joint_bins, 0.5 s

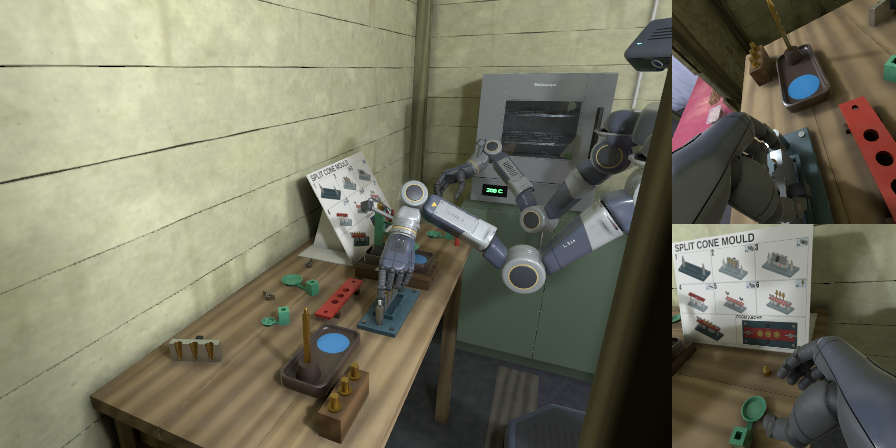R joints 28 40 10 85 47 -101 4, 534 -301 132, 6 70 -71, 100 -9 1, 44, tips 15 17 124, 21 76 126, 4 77 126, -12 77 122, -27 79 109. L joints 0 51 1 64 -41 -106 87, 590 329 60, 18 3 -98, 14 -99 0, 35, tips 15 -12 124, 14 -79 125, 6 -45 63, -10 -43 56, -22 -42 51. Torso joints 547. Base. Camera 358 1180 547, 36 -87 -34, -93 -37 -1

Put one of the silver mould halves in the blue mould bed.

128 128 128 128 128 128 128 117 128 128 128 128 128 128 128 128 128 128 128 128 128 128 128 128 126 129 124 129 133 131 54 128 128 128 128 128 128 128 128 128 128 128 128 128 128 128 128 128 128 128
